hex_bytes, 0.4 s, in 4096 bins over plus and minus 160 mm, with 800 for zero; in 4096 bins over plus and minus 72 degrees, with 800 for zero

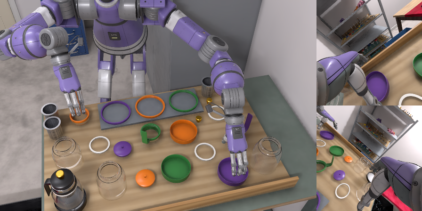R -283 849 797, 0 100 -1, 39 -1 -92, 96, tips 15 -12 123, 21 106 124, 4 106 125, -13 107 122. L 251 1014 668, 0 100 -3, -16 3 99, 96, tips 15 23 117, 21 -116 118, 4 -117 118, -13 -118 115. Base. Camera 1125, 0 74 67, 100 0 0

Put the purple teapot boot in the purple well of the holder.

80080080080080080000080080080080080080080080080080080080072E7B79BD7FB7FF7A5000800800800800800800800800800800800800800800800
